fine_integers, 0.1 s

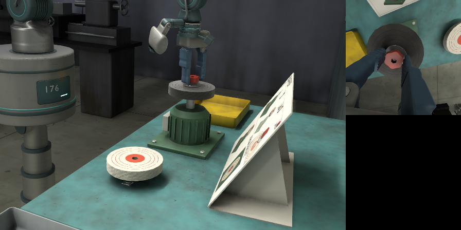R 677 137 220, 1 0 -100, -25 -97 0, 43. Camera 1328 -778 489, -57 75 -33, 78 62 5
67706,13733,22011,-31141,4037,-127,4288

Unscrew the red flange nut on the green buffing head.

67695,13649,22077,-31190,4044,-220,5501
